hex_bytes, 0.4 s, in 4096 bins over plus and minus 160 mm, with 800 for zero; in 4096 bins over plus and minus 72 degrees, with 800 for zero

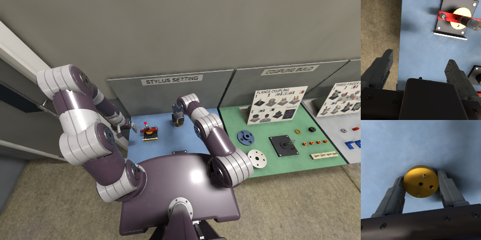R -17 915 498, 1 100 -1, -99 0 -11, 57. L -338 708 327, 0 100 0, 99 0 11, 94. Base. Camera 1789, 0 86 50, 100 0 0

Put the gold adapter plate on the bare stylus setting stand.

8028067E98047F58007FA800800800800800800000800800800
